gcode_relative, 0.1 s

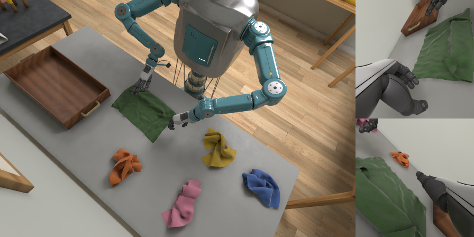R 453 -122 877, 25 2 -97, 96 11 25, 30, tips 55 104 75, 27 143 97, 5 153 102. L 525 177 888, -1 0 -100, -71 70 1, 40, tips 15 -20 124, 21 -74 125, 4 -75 126. Base. Camera 949 357 1792, -44 -20 -87, -60 79 12

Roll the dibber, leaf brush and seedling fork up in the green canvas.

T1 G91 G1 X-6.4 Y12.2 Z-11.8 A0.2 B-2.5 C-0.8 S29.6
T2 G91 G1 X0.0 Y0.0 Z0.0 A0.0 B0.0 C0.0 S39.9
